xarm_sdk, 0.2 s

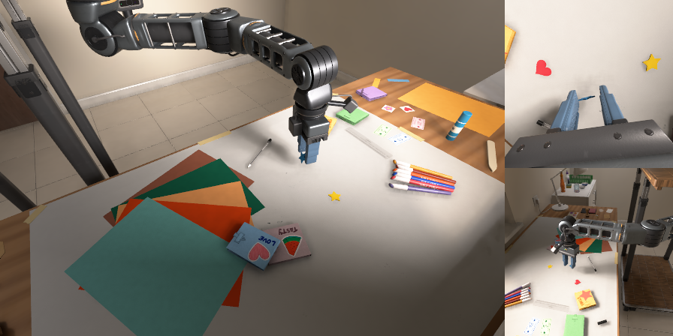R 593 -669 47, 9 -2 -100, -34 -94 -1, 36. Camera 216 -990 468, 38 60 -71, 83 -56 -2
arm.set_servo_cartesian([593.0, -669.4, 47.1, -179.6, -5.1, -19.7])
arm.set_gripper_position(330)

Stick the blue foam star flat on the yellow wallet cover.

arm.set_servo_cartesian([617.3, -655.9, 50.0, -179.6, -4.0, -19.7])
